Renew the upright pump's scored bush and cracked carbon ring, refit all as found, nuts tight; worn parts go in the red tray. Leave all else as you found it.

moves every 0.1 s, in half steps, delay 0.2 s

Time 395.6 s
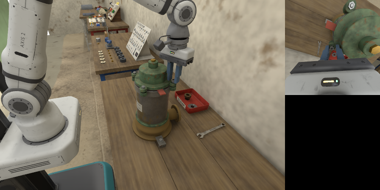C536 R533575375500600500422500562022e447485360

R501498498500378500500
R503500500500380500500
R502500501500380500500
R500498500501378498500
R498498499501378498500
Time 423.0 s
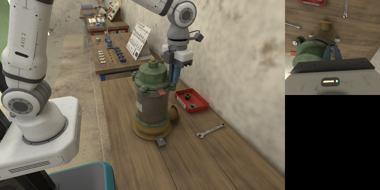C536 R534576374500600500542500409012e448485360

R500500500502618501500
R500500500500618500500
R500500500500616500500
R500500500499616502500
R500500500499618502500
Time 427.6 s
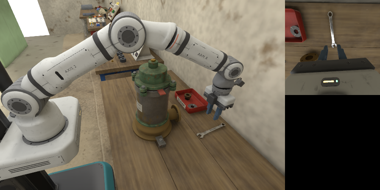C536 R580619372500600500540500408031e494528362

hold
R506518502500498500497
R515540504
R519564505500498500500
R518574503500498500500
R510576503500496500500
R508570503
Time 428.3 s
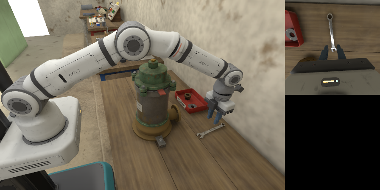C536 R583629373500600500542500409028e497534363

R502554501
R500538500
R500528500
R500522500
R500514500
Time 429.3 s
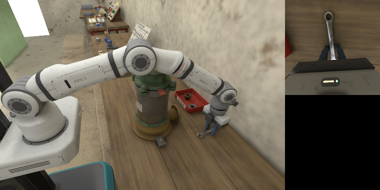C536 R585646373500600500543500410028e501547363

hold
hold
hold
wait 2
R500480500500498500500
R500456500500492500500
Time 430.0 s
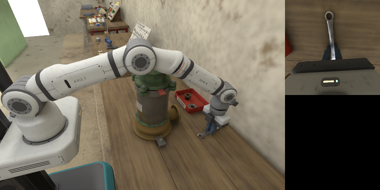C536 R584646373500600500544500410013e501547363

R499428502501476498500
R495412504500458500500
R491396508500446500500
R485390513500440500500
R477386517500438500500
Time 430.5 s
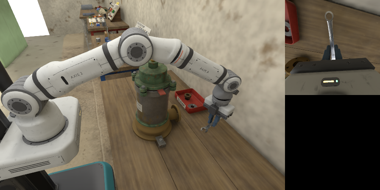C536 R584631374500600500562500422013e499539363

R471388518500438500500
R465392523500440500500
R458396526500440500500
R448400531500438500500
R443404532500438500500
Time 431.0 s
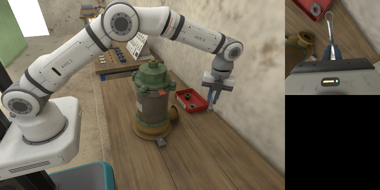C536 R577602379500600500594500466013e489521365

R436410534500438500500
R430416535500438500500
R422422536500438500500
R416426534502438501500
R412432533502438501500
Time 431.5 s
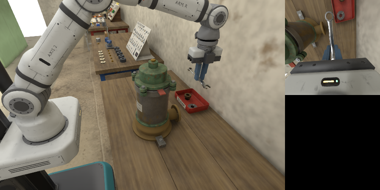C536 R560578387501600500598499522013e473503367

R407440532500438500500
R401448530500438500500
R397454527500440500500
R393460521500440500500
R391468517499438502500
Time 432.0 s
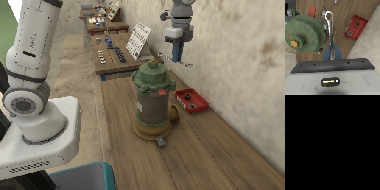C536 R536562396501600500570499571013e451488367

R387476512500438503500
R386486508502438501500
R383494501500440500500
R384502494500446500500
R389516488500466503500
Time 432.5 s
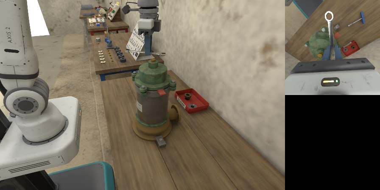C536 R507556399501600500522500598013e426479362

R393528481
R404544477
R421556475500500500500
R451558482
R479552491
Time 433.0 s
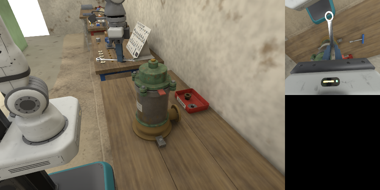C536 R479564395500600500501500600013e404476352

R494544498
R498536499
R500520500
hold
hold
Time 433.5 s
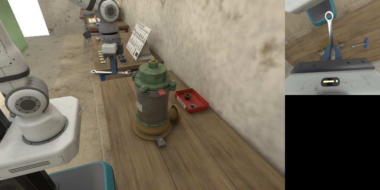C536 R474576393500600500501500600013e402476351

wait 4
R504500498
R508502496
R510502497
R507500500500502500500
R505500506500506500500
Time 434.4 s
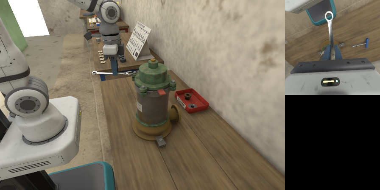C536 R475576393500600500501500600013e403476351

R503500515500514500500
R503500522500524500500
R505500526500532500500
R508500526500536500500
R508500526502536501500
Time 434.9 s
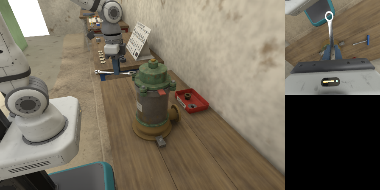C536 R477576395500600500511500599013e406476352

R511500521502532501500
R512498517502526501500
R511498509501516498500
R512500501
R510500497
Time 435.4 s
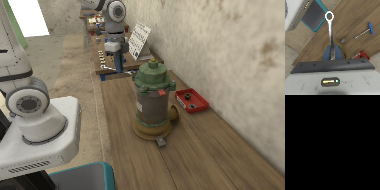C536 R479576401499600499541501591013e410476355

R507500498500502500500
R508498506500516500500
R510498513500530500500
R511500516500538500500
R514500518500540500500
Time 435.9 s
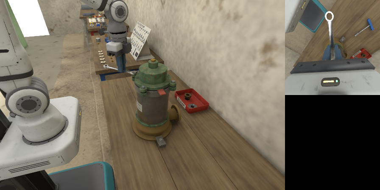C536 R481576401500600500547500588013e411476356

R515500517500542500500
R518500516500542500500
R519500515500542500500
R519500515501542498500
R522500514501542498500
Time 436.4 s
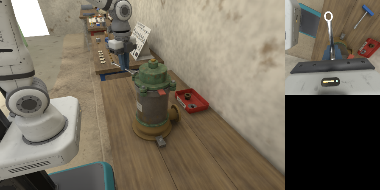C536 R484576405500600499574501567013e415477359

R523500513501542498500
R524500511501544498500
R526500509501544498500
R527500508501544498500
R528500506501544498500
